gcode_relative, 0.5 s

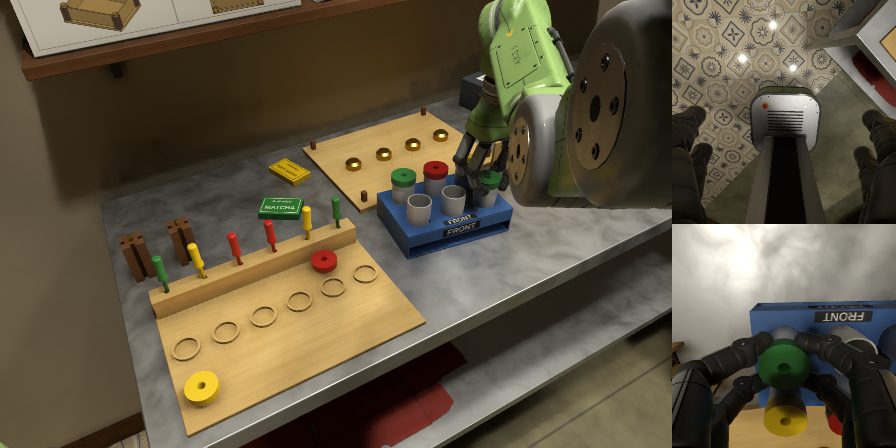R 225 -692 94, 0 -1 -100, 74 67 0, 16, tips 20 -16 145, 18 17 145, -18 17 145, -18 -17 145. L 388 15 219, 0 0 -100, 0 -100 0, 126, tips 18 74 147, 18 -74 147, -18 -74 147, -18 74 147. Base. Camera 178 0 554, 34 -70 -63, -92 -39 -6

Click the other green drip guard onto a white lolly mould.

T1 G91 G1 X-0.9 Y1.4 Z-15.2 A-0.2 B-0.1 C0.0 S0.0
T1 M100 (thumb) 0.0 2.0 -2.0
T1 M100 (index) 0.0 -3.0 -3.2
T1 M100 (middle) 0.0 -1.1 -1.6
T1 M100 (ring) 0.0 1.7 -2.6
T2 G91 G1 X-0.7 Y1.5 Z0.3 A-0.1 B0.0 C0.0 S126.1
